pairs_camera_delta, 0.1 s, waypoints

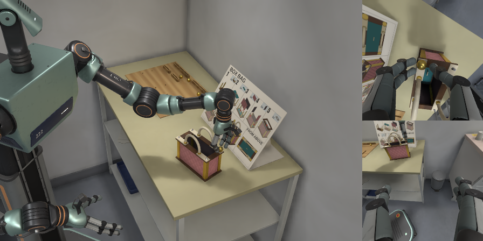R -237 298 1286, 73 12 67, 52 54 -66, 126, tips 0 -75 146, 12 74 147, -12 74 147. L 161 107 1650, -2 78 62, -66 46 -59, 26, tips 0 22 146, 12 -21 147, -12 -20 146. Base. Camera 1251, 1 -78 -62

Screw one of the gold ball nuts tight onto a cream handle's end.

R: position x=+0 y=+0 z=+0 | L: position x=+2 y=+2 z=+1 rotation rx=+1.1 ry=-37.7 rz=-29.8 grip=+1 thumb thumb_x=+0 thumb_y=+0 thumb_z=+0 index index_x=+0 index_y=+0 index_z=+0 middle middle_x=+0 middle_y=+0 middle_z=+0 | base forward=+0 left=+1 turn_left=+0.0
